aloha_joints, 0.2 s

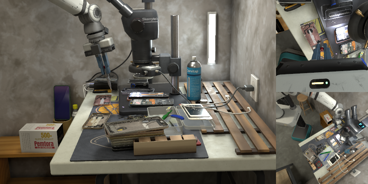R joints -93 61 58 -11 53 -22, 54 741 127, 15 15 -98, 84 51 20, 10. Torso joints 508. Camera 1230 -196 450, -70 66 -27, 69 72 -4
[-1.626, 1.069, 1.016, -0.196, 0.925, -0.390, 0.09, 0.508]

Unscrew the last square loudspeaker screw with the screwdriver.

[-1.646, 1.087, 0.995, -0.277, 0.887, 0.173, 0.01, 0.508]
